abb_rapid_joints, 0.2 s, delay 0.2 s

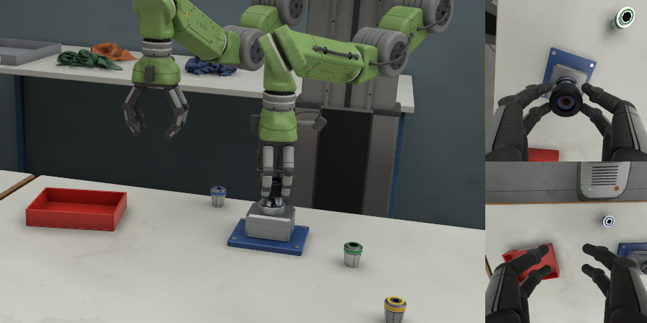R joints 24 -12 57 74 105 165 -10, 441 -361 171, 0 0 -100, 0 100 0, 52, tips 18 -34 147, 18 33 147, -18 33 147, -18 -33 147. L joints -33 30 19 52 135 126 4, 534 -99 110, 0 0 -100, 96 27 0, 45, tips 19 31 146, 18 -30 146, -18 -31 146, -18 30 147. Torso joints 844. Base. Camera 1787 73 544, -94 -18 -30, -20 98 5
T_ROB_R: MoveAbsJ [24.4,-12.4,57.0,73.7,104.9,164.9,-9.5], vmax, fine, tool0;
T_ROB_R: g_MoveTo 51.5;
T_ROB_R: Set_thumb [18.4,-34.2,146.7];
T_ROB_R: Set_index [18.4,33.4,146.6];
T_ROB_R: Set_middle [-18.4,33.4,146.6];
T_ROB_R: Set_ring [-18.4,-33.4,146.6];
T_ROB_L: MoveAbsJ [-33.3,30.0,18.6,52.4,135.3,126.2,4.2], vmax, fine, tool0;
T_ROB_L: g_MoveTo 45.3;
T_ROB_L: Set_thumb [18.8,30.8,146.5];
T_ROB_L: Set_index [18.4,-30.5,146.5];
T_ROB_L: Set_middle [-18.4,-30.7,146.0];
T_ROB_L: Set_ring [-18.4,30.5,146.5];
Set_torso [843.7];
Set_base [0.0,0.0,0.0];

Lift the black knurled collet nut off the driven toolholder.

T_ROB_R: g_MoveTo 52.0;
T_ROB_R: Set_thumb [18.4,-34.4,146.8];
T_ROB_L: MoveAbsJ [-33.2,28.5,23.2,48.1,136.5,124.5,-41.7], vmax, fine, tool0;
T_ROB_L: g_MoveTo 36.9;
T_ROB_L: Set_thumb [18.8,25.8,146.5];
T_ROB_L: Set_index [18.4,-25.5,146.5];
T_ROB_L: Set_middle [-18.4,-23.7,147.0];
T_ROB_L: Set_ring [-18.4,25.5,146.5];
Set_base [0.0,-0.1,0.0];
